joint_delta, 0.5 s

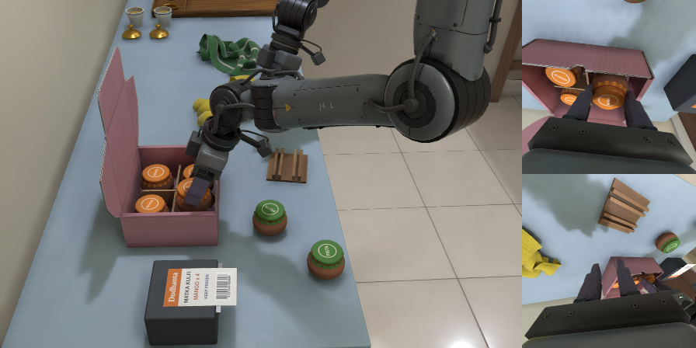R joints -11 33 -38 100 -26 -36 36, 292 -110 138, 26 41 -87, -62 77 18, 30. L joints -7 15 -37 85 15 -53 34, 384 150 100, 39 4 -92, -11 99 0, 55. Torso joints 748. Base. Camera 147 880 754, 12 -77 -63, -99 -16 1

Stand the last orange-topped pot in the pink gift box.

R500500500500500500500500 L520472502400489568510515 B500500500
